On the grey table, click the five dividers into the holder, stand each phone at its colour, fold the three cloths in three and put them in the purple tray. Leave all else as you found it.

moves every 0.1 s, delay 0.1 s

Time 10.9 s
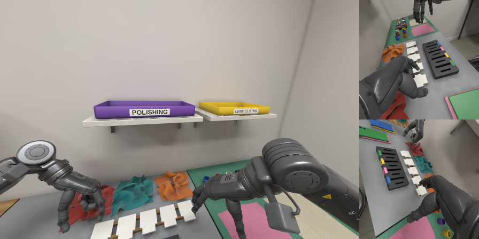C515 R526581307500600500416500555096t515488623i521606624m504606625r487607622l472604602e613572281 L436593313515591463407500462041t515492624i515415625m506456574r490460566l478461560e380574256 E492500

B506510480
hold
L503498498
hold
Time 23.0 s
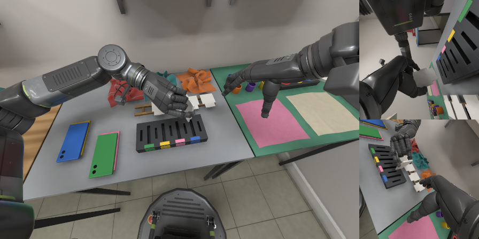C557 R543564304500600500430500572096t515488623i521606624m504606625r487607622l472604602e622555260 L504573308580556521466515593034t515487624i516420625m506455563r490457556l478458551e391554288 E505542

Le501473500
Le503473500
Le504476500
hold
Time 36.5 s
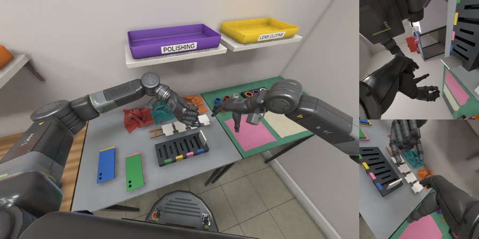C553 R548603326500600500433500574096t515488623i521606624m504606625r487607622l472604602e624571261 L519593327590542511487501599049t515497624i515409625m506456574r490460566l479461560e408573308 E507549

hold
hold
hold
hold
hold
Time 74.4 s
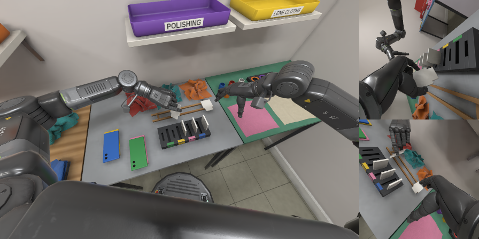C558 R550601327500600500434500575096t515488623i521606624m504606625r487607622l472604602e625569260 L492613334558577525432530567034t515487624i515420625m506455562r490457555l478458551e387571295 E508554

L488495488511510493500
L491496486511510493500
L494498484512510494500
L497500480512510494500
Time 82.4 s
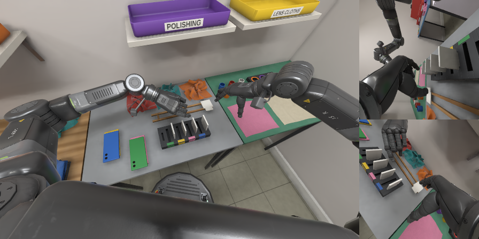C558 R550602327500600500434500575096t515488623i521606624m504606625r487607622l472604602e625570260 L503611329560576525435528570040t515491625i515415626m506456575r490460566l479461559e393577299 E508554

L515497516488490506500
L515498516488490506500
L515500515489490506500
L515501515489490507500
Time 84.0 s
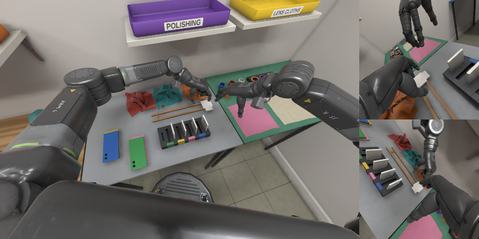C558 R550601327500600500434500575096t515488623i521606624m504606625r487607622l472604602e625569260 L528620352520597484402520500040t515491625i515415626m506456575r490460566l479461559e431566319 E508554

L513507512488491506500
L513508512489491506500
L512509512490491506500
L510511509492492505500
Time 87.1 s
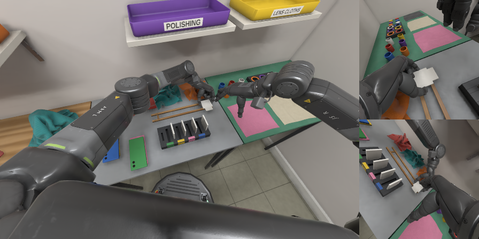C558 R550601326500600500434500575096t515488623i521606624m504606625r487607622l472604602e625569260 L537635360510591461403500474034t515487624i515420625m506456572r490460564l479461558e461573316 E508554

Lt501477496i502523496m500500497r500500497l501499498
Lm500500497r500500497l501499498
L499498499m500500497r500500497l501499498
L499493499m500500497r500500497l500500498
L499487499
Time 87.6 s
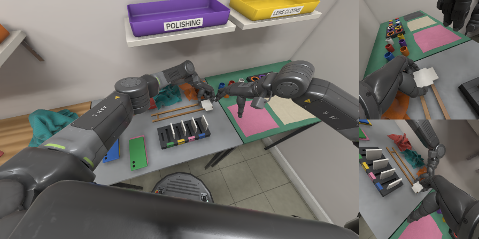C558 R550601326500600500434500575096t515488623i521606624m504606625r487607622l472604602e625569260 L537635360510591461403500474034t515487624i515420625m506456568r490460561l479460555e461573316 E508554

L498482498501500499500m500500497r500499497l500500498e489488506
L496480497501501499500
L490482494504504498500
L485485491507506496500m500499498r499499499l500499499
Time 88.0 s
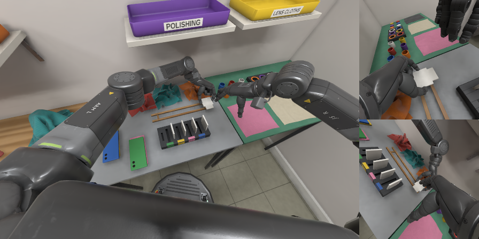C558 R550601327500600500434500575096t515488623i521606624m504606625r487607622l472604602e625569260 L536629360511592462403501475034t515487624i515420625m506456565r490459557l479460552e457568318 E508554

L479488488510508494500
L476491485511509493500
L475493484511510493500r500498499
L475493484511510493500
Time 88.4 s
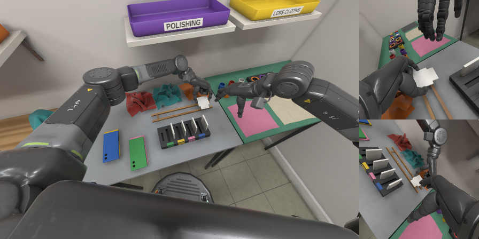C558 R550601326500600500434500575096t515488623i521606624m504606625r487607622l472604602e625569260 L527624355515596475402512488034t515487624i515420625m506455563r490459557l478459551e435567319 E508554

L475492485512510493500e462500493
L475493485512510493500e464500491
L475493485512510493500
L475494485511510493500
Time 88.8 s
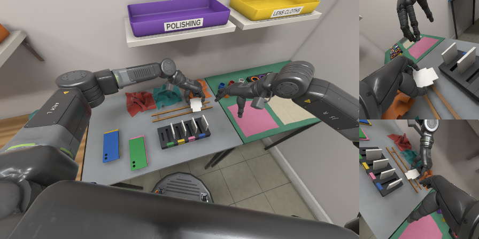C558 R550601327500600500434500575096t515488623i521606624m504606625r487607622l472604602e625569260 L519621350522597488403522504034t515487624i515420625m506455563r490457556l478459551e422567317 E508554

L475493485511510493500
L475494485512510493500
L475494485512510494500
L475494485511510494500
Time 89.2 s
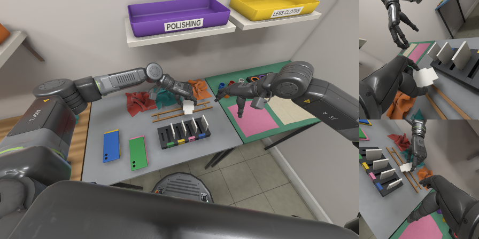C558 R550602327500600500434500575096t515488623i521606624m504606625r487607622l472604602e625570260 L508619345531595502407530523034t515487624i515420625m506455563r490457556l478459551e408570311 E508554

L476493485511510493500e474503483
L476494486512510493500
L476494486512510493500
L475494486511510493500
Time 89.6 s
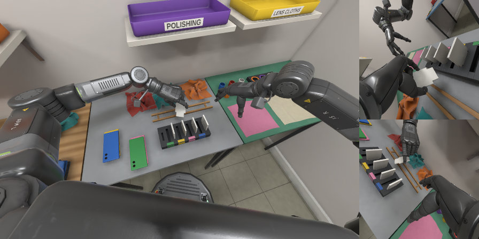C558 R550601327500600500434500575096t515488623i521606624m504606625r487607622l472604602e625569260 L498616339541590513415533541034t515487624i515420625m506455563r490457556l478459551e396571303 E508554

L475494486511510494500
L476494486512510494500
L476494486512510493500
L476495486512510493500
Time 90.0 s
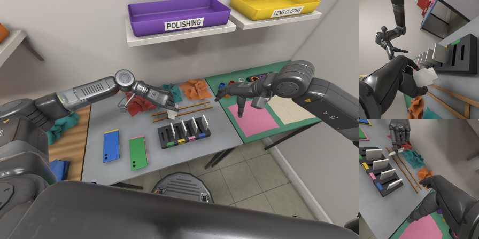C558 R550601327500600500434500575096t515488623i521606624m504606625r487607622l472604602e625569260 L488614334553582522426532559034t515487624i515420625m506455563r490457556l478459551e386573294 E508554

L476495486512510493500
L477495485512510493500e484494480
L482496484511510494500
L488498482512510494500
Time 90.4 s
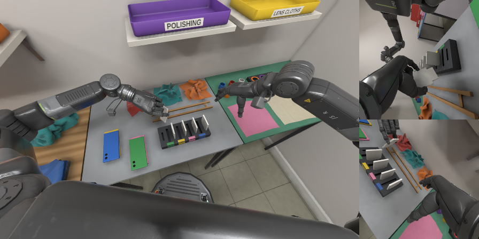C558 R550601327500600500434500575096t515488623i521606624m504606625r487607622l472604602e625569260 L478611328564571527439527574034t515487624i515420625m506455563r490457556l478459551e379572284 E508554

L495501479512510493500
L499502478512510493500
L501502477512510493500
L502502476512510494500
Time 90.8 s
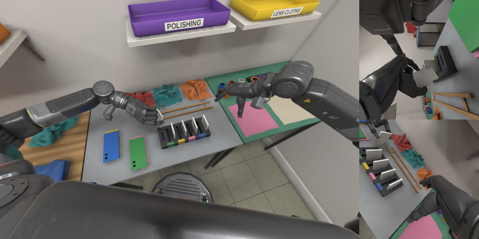C558 R550601327500600500434500575096t515488623i521606624m504606625r487607622l472604602e625570260 L475611320575559528453518586034t515487624i515420625m506455563r490457556l478459551e375572278 E508554

L502503476511510494500
L501504479511509494500
L501507483509507495500
L501509487506506496500e500510493
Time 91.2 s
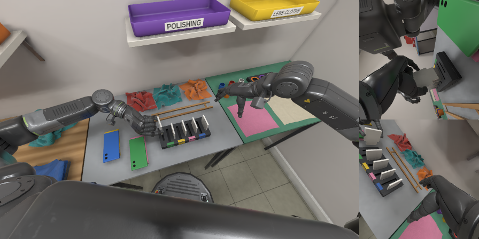C558 R550601327500600500434500575096t515488623i521606624m504606625r487607622l472604602e625570260 L476612310584547526467506594034t515487624i515420625m506455563r490457556l478459551e373572274 E508554

L501510492503504498500e502513495
L501510497502501499500e502511496
L500506499501500500500
L500501499
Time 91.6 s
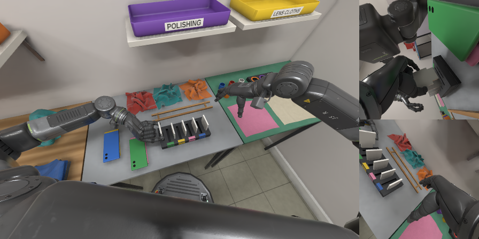C558 R550601327500600500434500575096t515488623i521606624m504606625r487607622l472604602e625570260 L477617307588542525472501596034t515487624i515420625m506455563r490457556l478459551e373576271 E508554

hold
hold
Lt500477496
hold
L501499500
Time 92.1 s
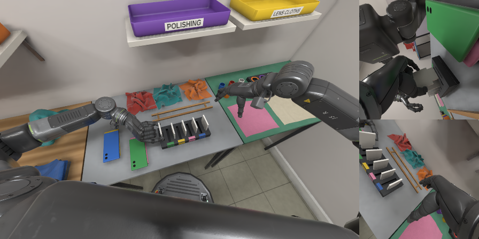C558 R550601327500600500434500575096t515488623i521606624m504606625r487607622l472604602e625569260 L477617307587542525472501596034t515487624i515420625m506455563r490457556l478459551e373577271 E508554

L502500501
hold
hold
L500499499
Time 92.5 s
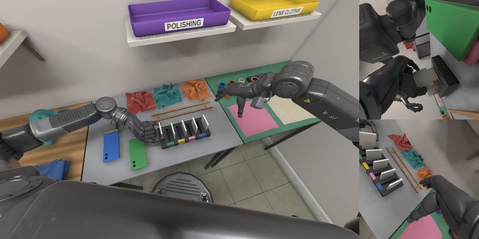C558 R550601327500600500434500575096t515488623i521606624m504606625r487607622l472604602e625569260 L477617307587542525472501596034t514487624i515420625m506455563r490457556l478459551e373577272 E508554

hold
L500499499501500500500
L501501499502499501500
L501502499
L500503499
L500503499e501505498
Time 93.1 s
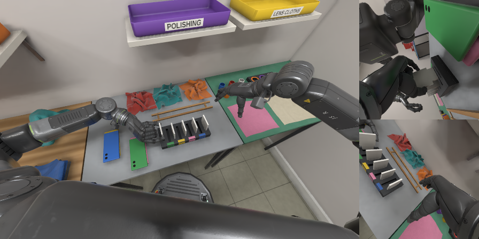C558 R550601327500600500434500575096t515488623i521606624m504606625r487607622l472604602e625570260 L477618307587542526472499596034t514487624i515420625m506455563r490457556l478459551e373577271 E508554

L500503499e502507497
L500503499e502506498
L500503500
L501504500
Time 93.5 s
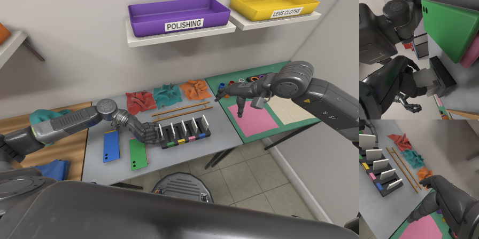C558 R550601327500600500434500575096t515488623i521606624m504606625r487607622l472604602e625570260 L477620307587542526472499596034t514487624i515420625m506455563r490457556l478459551e374580270 E508554

L500504500
L500505499
L500505499
L500505500
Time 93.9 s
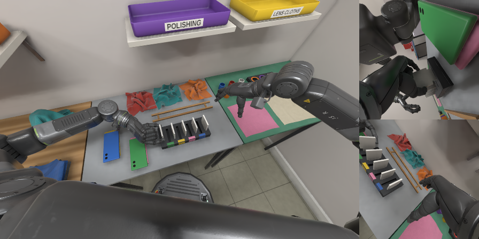C558 R550601327500600500434500575096t515488623i521606624m504606625r487607622l472604602e625570260 L477622307587542526472499596034t514487624i515420625m506455563r490457556l478459551e374580270 E508554

L500503500t503477496
L501502499
L501501499
hold
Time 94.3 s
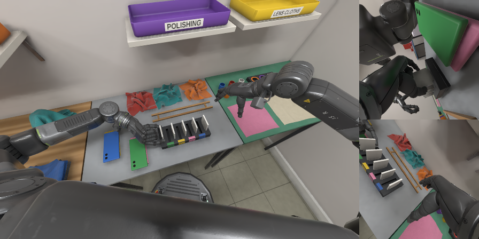C558 R550601327500600500434500575096t515488623i521606624m504606625r487607622l472604602e625570260 L477624307587542526472499596034t515487624i515420625m506455563r490457556l478459551e374581270 E508554

hold
Lt501483498i502517498
Lt500494500i500506500
Lt500501500i500499500
Lt500501500i500499500
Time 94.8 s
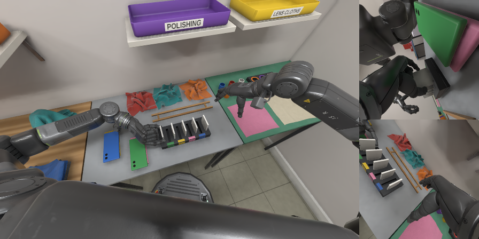C558 R550601327500600500434500575096t515488623i521606624m504606625r487607622l472604602e625570260 L477624307587542526472499596035t514488624i515420625m506455563r490457556l478459551e374581270 E508554

Lt500501500i500498500
Lt500502500i500498500
Lt501505500i500495500m500500502r500501501l500501501
Lt501507500i500493500m500501506r500501502l500501504
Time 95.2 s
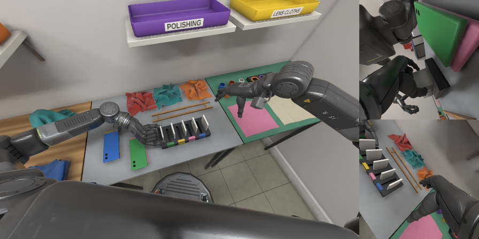C558 R550601327500600500434500575096t515488623i521606624m504606625r487607622l472604602e625570260 L477624307587542526472499596041t514491624i515416625m506455563r490457556l478459551e374581270 E508554

Li500494500m500500506r500502506l500501503
Lm500500506r500501504l501501506
Lm500500505
Lm500501504r500502503l501501504
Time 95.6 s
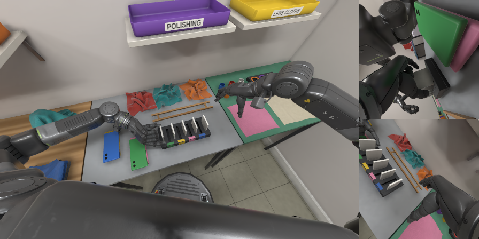C558 R550601327500600500434500575096t515488623i521606624m504606625r487607622l472604602e625570260 L477624307587542526472499596049t515497625i515410626m506456570r490459561l478460557e374581270 E508554

Lm500501503r500502503
Lr500501503
Lm500500501
Lr500499501
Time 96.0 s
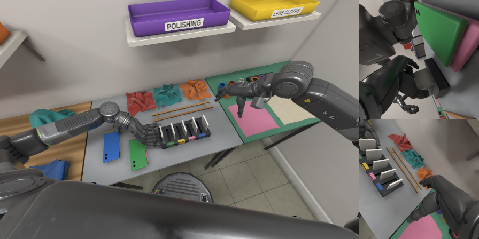C558 R550601327500600500434500575096t515488623i521606624m504606625r487607622l472604602e625570260 L477624307587542526472499596048t515497624i515410625m506457574r490461564l479461559e374581270 E508554

Lr500499501
Lr500499501
L499497500
L498493499
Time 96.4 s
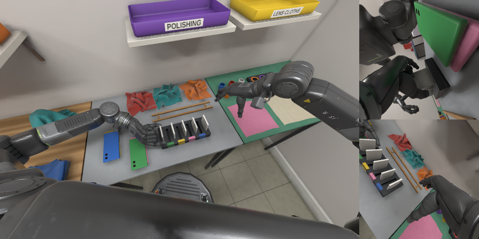C558 R550601327500600500434500575096t515488623i521606624m504606625r487607622l472604602e625570260 L477624307587542526472499596048t515497624i515410625m506457574r490460565l479461559e374581270 E508554

L497487498
L496482498
L495479499
L495477498
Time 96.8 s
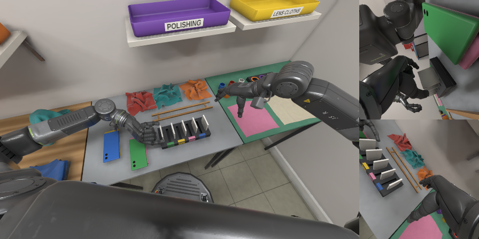C558 R550601327500600500434500575096t515488623i521606624m504606625r487607622l472604602e625570260 L476618306587542526472499596048t515497624i515410625m506457574r490460566l479461559e373578269 E508554

L494476498
L495477498
L496481498
L497485498
